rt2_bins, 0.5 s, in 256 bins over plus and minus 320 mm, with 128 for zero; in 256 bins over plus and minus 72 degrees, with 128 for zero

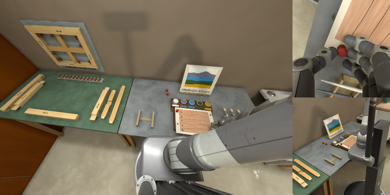R 230 -348 72, 4 1 -100, 96 28 4, 19, tips 0 -20 176, 30 14 177, 0 22 179, -30 14 177. Base. Camera 13 158 777, 58 1 -81, 2 -100 0

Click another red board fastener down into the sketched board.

0 126 128 133 129 124 128 237 128 130 128 128 128 128 128 126 128 128 128 128 128 128 128
